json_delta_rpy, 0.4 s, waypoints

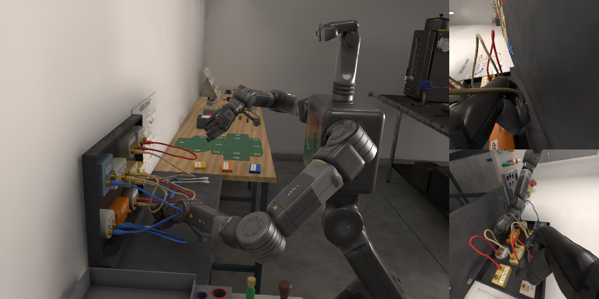R 416 -172 1116, 73 0 -69, 0 100 1, 13, tips 17 27 106, 17 67 107, 6 44 74, -10 40 66, -21 39 59. L 577 22 853, 81 -4 -59, 5 100 0, 0, tips 18 -37 107, 19 -56 108, 6 -45 63, -10 -43 56, -22 -42 51. Base. Camera 309 1227 1513, 3 -96 -29, -100 -4 4

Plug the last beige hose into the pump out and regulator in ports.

{"right": {"position": {"x": -0.1, "y": 1.9, "z": -1.1}, "thumb": {"thumb_x": 0.1, "thumb_y": 0.2, "thumb_z": -0.1}, "index": {"index_x": -0.6, "index_y": 0.5, "index_z": 0.1}, "middle": {"middle_x": 0.0, "middle_y": 0.1, "middle_z": 0.2}, "ring": {"ring_x": 0.0, "ring_y": 0.2, "ring_z": 0.4}, "little": {"little_x": 0.3, "little_y": 0.0, "little_z": 0.0}}, "left": {"position": {"x": 0.3, "y": 2.2, "z": -0.2}, "thumb": {"thumb_x": 0.3, "thumb_y": -8.0, "thumb_z": -4.2}, "index": {"index_x": 1.1, "index_y": 7.2, "index_z": -4.2}, "middle": {"middle_x": 0.0, "middle_y": 0.8, "middle_z": 0.2}, "ring": {"ring_x": -0.1, "ring_y": -0.3, "ring_z": -0.2}, "little": {"little_x": 0.4, "little_y": 0.0, "little_z": 0.0}}, "base": {"forward": 0.1, "left": 0.1, "turn_left": 0.0}}
